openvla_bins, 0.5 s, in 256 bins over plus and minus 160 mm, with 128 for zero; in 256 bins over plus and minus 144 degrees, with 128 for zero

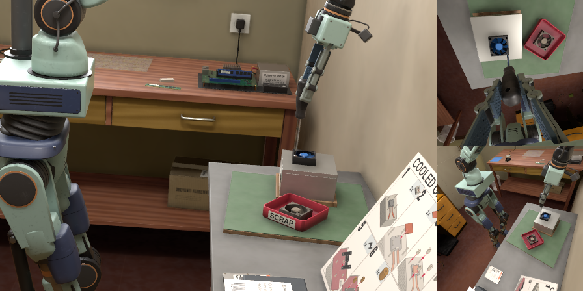R 203 -129 1700, -33 90 29, 13 35 -93, 30. Base. Camera 708, 8 -94 -34

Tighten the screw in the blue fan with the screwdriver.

127 122 129 131 97 117 0 128 128 128
